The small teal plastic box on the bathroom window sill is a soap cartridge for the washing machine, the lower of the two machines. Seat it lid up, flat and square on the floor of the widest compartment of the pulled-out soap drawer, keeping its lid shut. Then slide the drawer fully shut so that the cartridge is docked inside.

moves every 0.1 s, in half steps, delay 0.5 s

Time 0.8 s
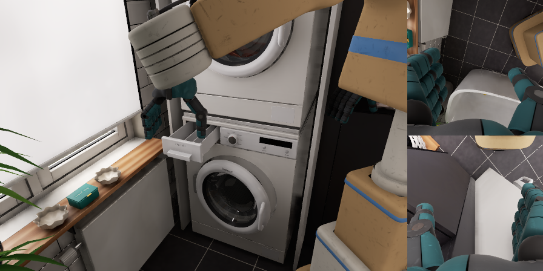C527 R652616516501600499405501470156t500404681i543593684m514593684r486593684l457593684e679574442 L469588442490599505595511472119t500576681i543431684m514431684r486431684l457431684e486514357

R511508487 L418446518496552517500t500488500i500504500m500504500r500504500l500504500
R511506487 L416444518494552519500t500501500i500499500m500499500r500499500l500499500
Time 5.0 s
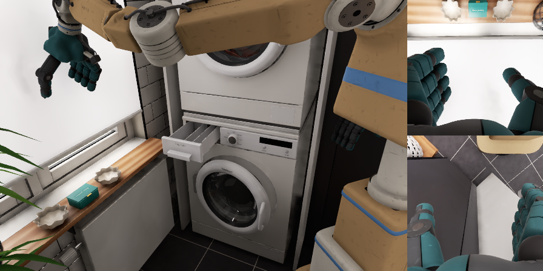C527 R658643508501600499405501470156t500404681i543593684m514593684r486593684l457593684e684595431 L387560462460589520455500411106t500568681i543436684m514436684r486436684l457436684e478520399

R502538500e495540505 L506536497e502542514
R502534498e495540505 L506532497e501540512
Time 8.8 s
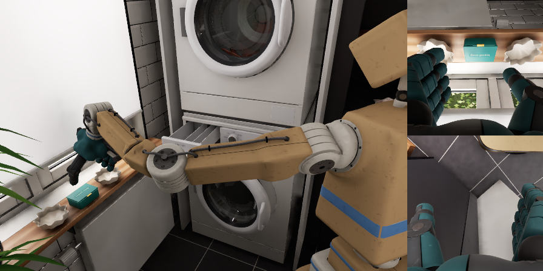C527 R658722508501600500405501469156t500404681i543593684m514593684r486593684l457593684e685676433 L387639462460589520455500411106t500568681i543436684m514436684r486436684l457436684e474598395

R502502498 L504500498
R502514498e494514503 L504512498e501518508
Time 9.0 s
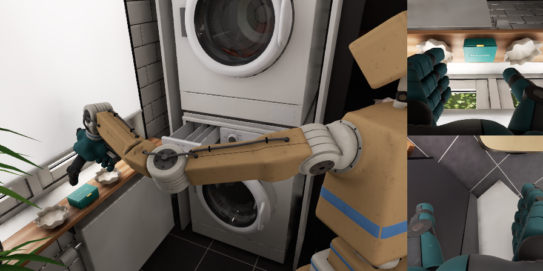C527 R658722508501600500405501469156t500404681i543593684m514593684r486593684l457593684e685677433 L387639462460589520455500411106t500568681i543436684m514436684r486436684l457436684e475598395

R502530498e496532504 L504530498e499534506
R502542498e496544504 L504542498e497544506
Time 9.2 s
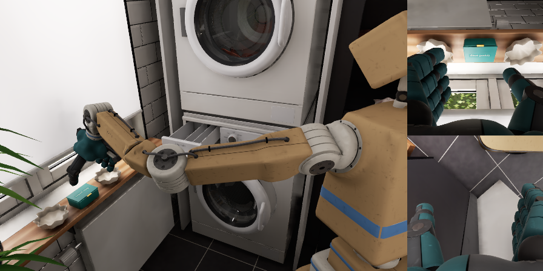C527 R658723508501600500405501469156t500404681i543593684m514593684r486593684l457593684e685676433 L387639462460589520455500411106t500568681i543436684m514436684r486436684l457436684e475598395

R500538500e497544506 L504536498e496542504
R502528500e497534506 L504522498e498532504
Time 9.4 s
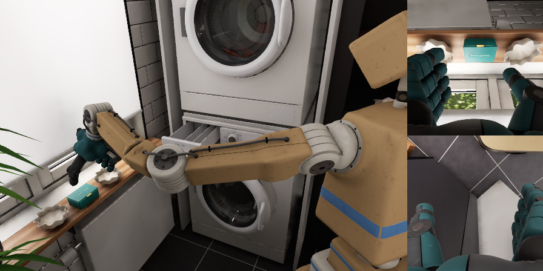C527 R658723508501600500405501469156t500404681i543593684m514593684r486593684l457593684e685677433 L387639462460589520455500411106t500568681i543436684m514436684r486436684l457436684e475598395

R502510500e497516506 L504504496
hold
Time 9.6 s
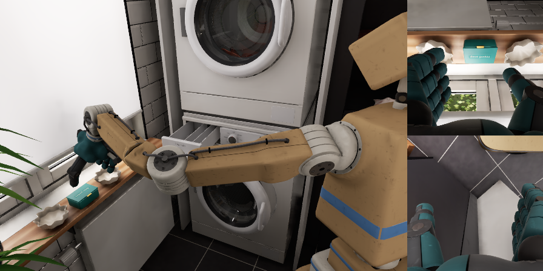C527 R658726507501600499405501469156t500404681i543593684m514593684r486593684l457593684e685680432 L387643462460589520455500411106t500568681i543436684m514436684r486436684l457436684e474601395

hold
L504500498
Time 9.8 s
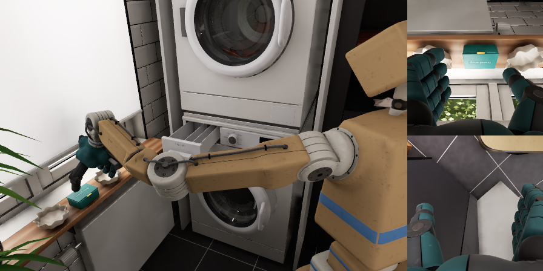C527 R658731508501600499405501469156t500404681i543593684m514593684r486593684l457593684e685685432 L387648463460589520455500411106t500568681i543436684m514436684r486436684l457436684e474605394

hold
L502498498
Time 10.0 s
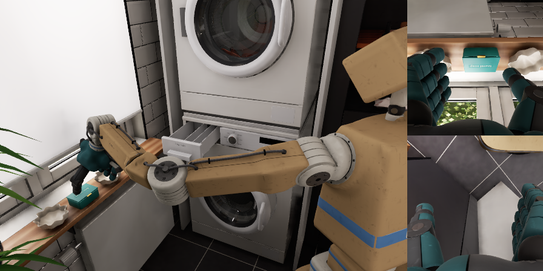C527 R658733508501600499405501469156t500404681i543593684m514593684r486593684l457593684e685687433 L387649463460589520455500411106t500568681i543436684m514436684r486436684l457436684e474606394

L490510497
R502498500 L473526497
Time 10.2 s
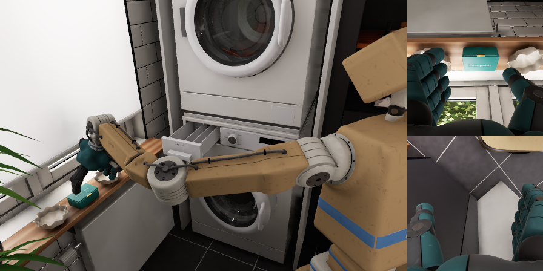C527 R658732508501600500405501469156t500404681i543593684m514593684r486593684l457593684e685686433 L387649462460589520455500411106t500568681i543436684m514436684r486436684l457436684e474606394

L468538500500500498500
L470540503
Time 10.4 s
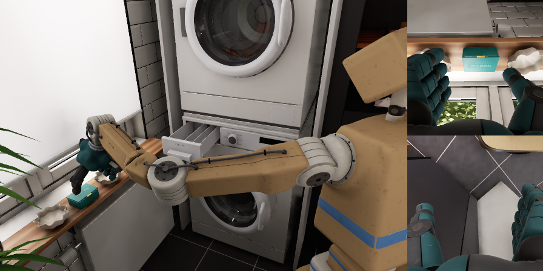C527 R658733508501600500405501469156t500404681i543593684m514593684r486593684l457593684e685686433 L387649462460589520455500411106t500568681i543436684m514436684r486436684l457436684e474606394

L478540505
L487536506
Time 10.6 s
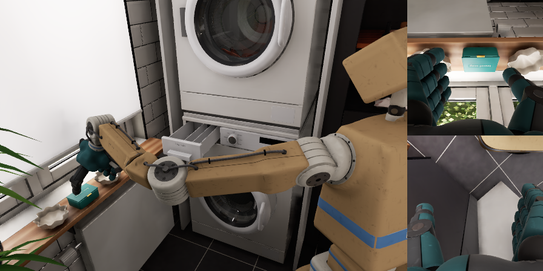C527 R658733508501600500405501469156t500404681i543593684m514593684r486593684l457593684e685686433 L386650462460589520455500411106t500568681i543435684m514435684r486435684l457435684e474607395

L491530505
L493524505i500501500m500501500r500501500l500501500
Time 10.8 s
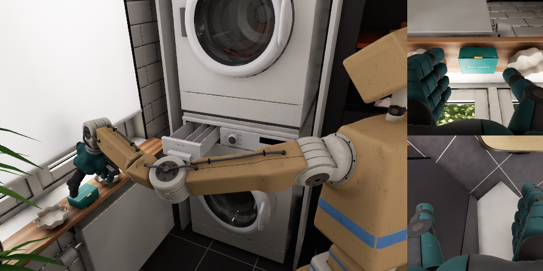C527 R658733508501600499405501469156t500404681i543593684m514593684r486593684l457593684e685687433 L382654462461590520455500411106t500568681i543435684m514435684r486435684l457435684e474609401

L498514502t500494500i500507500m500507500r500507500l500507500
L502504500t500500499i500499500m500499500r500499500l500499500
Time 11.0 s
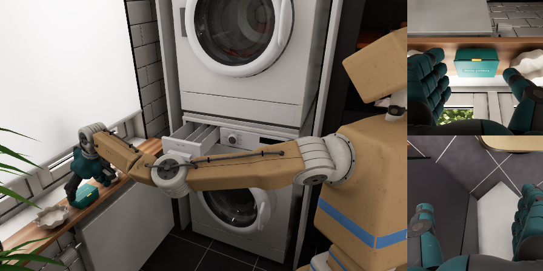C527 R658733508501600499405501469156t500404681i543593684m514593684r486593684l457593684e685687433 L378659463461590520455501411106t500568681i543435684m514435684r486435684l457435684e475611407

L506498497500500500500t500496500i500501500m500501500r500501500l500501500
L506498497t500490500i500503500m500503500r500503500l500503500
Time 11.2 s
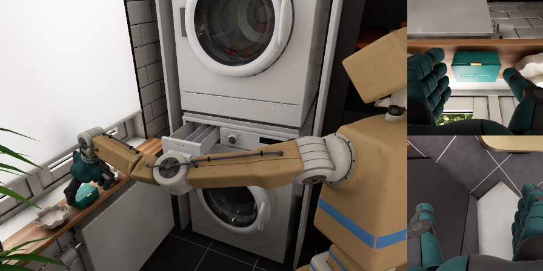C527 R658733508501600499405501469156t500404681i543593684m514593684r486593684l457593684e685687433 L377663464461590520455500411106t500568681i543435684m514435684r486435684l457435684e475611411

Lt500482500i500508500m500508500r500508500l500508500
Lt500482499i500508500m500508500r500508500l500508500
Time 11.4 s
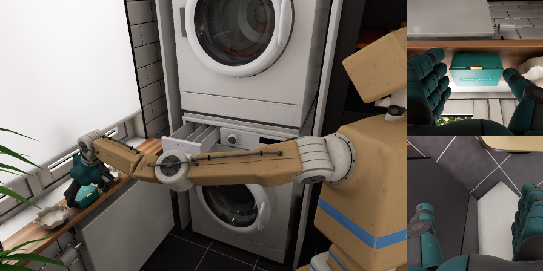C527 R658733508501600499405501469156t500404681i543593684m514593684r486593684l457593684e685687433 L376666464461590520455500411104t500567681i543437684m514437684r486437684l457437684e476611413

Lt500482499i500509500m500510500r500510500l500509500
Lt500483498i500510499m500511499r500511499l500510499
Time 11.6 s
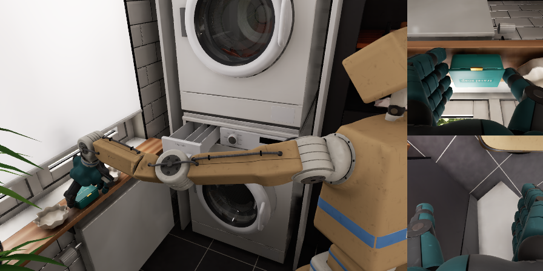C527 R658733508501600500405501469156t500404681i543593684m514593684r486593684l457593684e685686433 L375666464461590520455500411102t500566681i543437684m514437684r486437684l457437684e476611414

hold
hold
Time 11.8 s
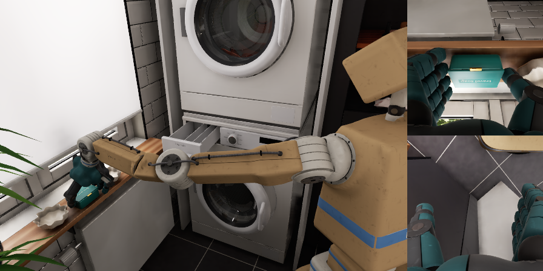C527 R658733508501600499405501469156t500404681i543593684m514593684r486593684l457593684e685686433 L375666464461590520455500411094t500560681i543440684m514440684r486440684l457440684e476611414

Lt500482499m500509500r500508500
L507494495
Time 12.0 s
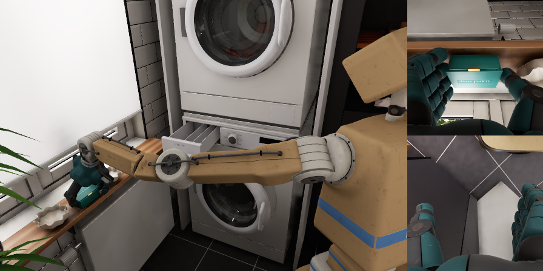C527 R658733508501600499405501469156t500404681i543593684m514593684r486593684l457593684e685686433 L375666464461590520455501411092t500559681i543441684m514441684r486441684l457441684e476611414

Lt500484499i500507500m500507500r500507500l500507500
hold
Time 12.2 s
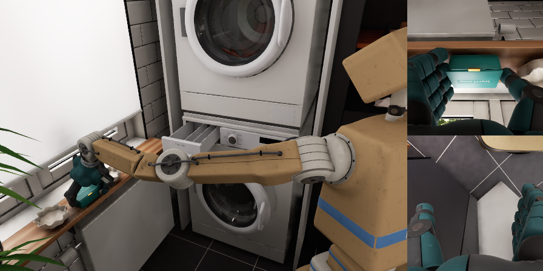C527 R658733508501600499405501469156t500404681i543593684m514593684r486593684l457593684e685687433 L375666464461590520455501411092t500560680i543442683m514442683r486442683l457442683e476611414

Lt500485499m500506500r500506500
hold
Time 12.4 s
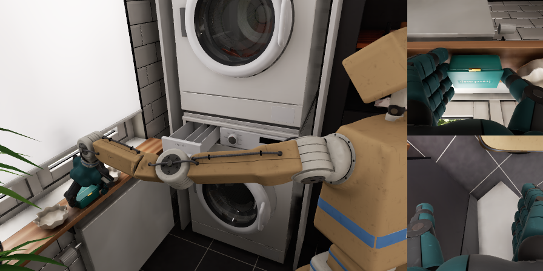C527 R658733508501600499405501469156t500404681i543593684m514593684r486593684l457593684e685687433 L375666464461590520455501411092t500560680i543443683m514443683r486443683l457443683e476611414

L512482499
L522456501t500485500
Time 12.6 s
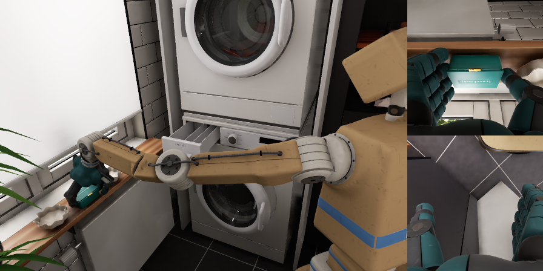C527 R658733508501600499405501469156t500404681i543593684m514593684r486593684l457593684e685687433 L376666464461590520455500411092t500560680i543443683m514443683r486443683l457443683e476611414

L537436506500502500500t500486500i500506500l500506500
L552430518500504500500
